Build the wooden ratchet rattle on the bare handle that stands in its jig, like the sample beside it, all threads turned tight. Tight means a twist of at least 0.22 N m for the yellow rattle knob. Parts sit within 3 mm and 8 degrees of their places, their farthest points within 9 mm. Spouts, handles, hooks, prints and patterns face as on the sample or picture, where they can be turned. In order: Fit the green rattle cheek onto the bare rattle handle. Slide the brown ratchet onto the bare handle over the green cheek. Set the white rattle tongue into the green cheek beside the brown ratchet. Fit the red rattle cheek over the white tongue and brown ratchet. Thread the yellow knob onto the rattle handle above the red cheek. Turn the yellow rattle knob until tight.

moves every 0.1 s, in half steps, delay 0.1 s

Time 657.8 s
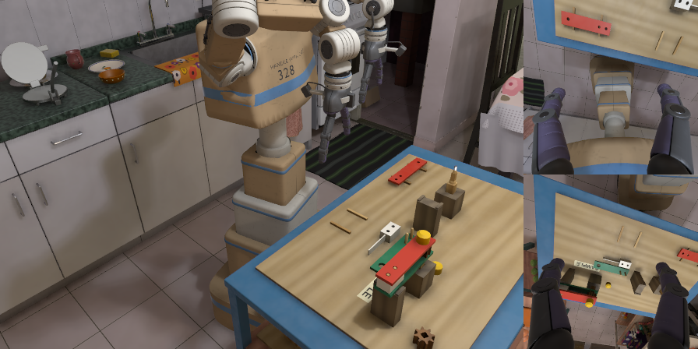C533 R538630481500600500552500586126t500426646i500574647e484548479 L573626552500600500449500414126t500575646i500426647e574548608

R499496504 L499498504
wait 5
R498498502
hold
hold
hold
B500500498
B500500494
B500499487
B500499480
B499499474
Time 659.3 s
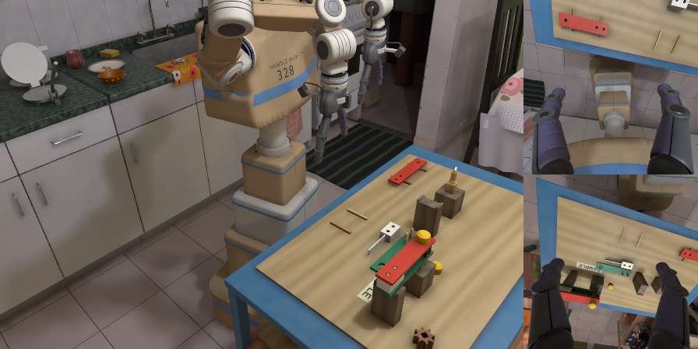C533 R534630480500600500554500584126t500426646i500574647e481548479 L572626550500600500446500416126t500575646i500426647e574548607

B499499468
B499499462
B499498456
B499498451
B499498445
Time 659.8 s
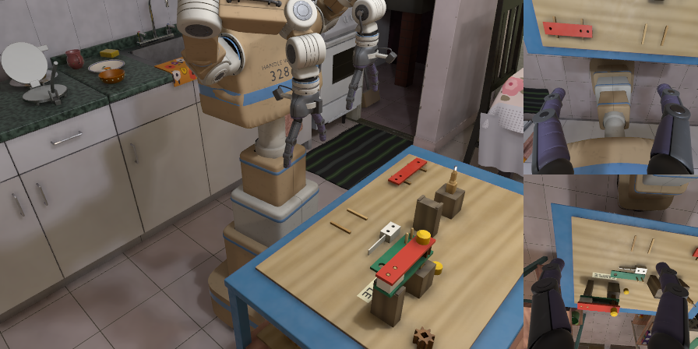C533 R517630476500600500565500576126t500426646i500574647e466548482 L564626540500600500435500424126t500575646i500426647e574548597

B499498441
B499497436
B499497432
B499497428
B498497426
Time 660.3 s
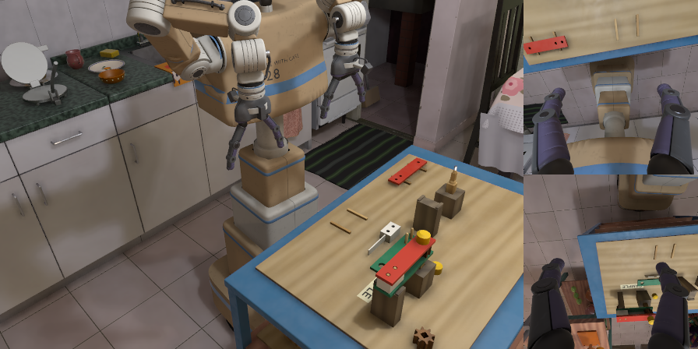C533 R486630474500600500581500558126t500426646i500574647e439548492 L547626525500600500419500442126t500575646i500426647e571548578

B498497423
B498497421
B498497417
B499497418
B499497416
